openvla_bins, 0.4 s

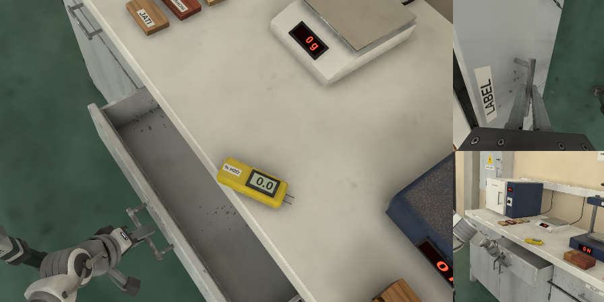R -170 174 931, 34 -6 94, -68 67 29, 11. Camera 1632, 5 -46 -88

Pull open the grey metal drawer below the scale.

100 145 118 126 125 130 0
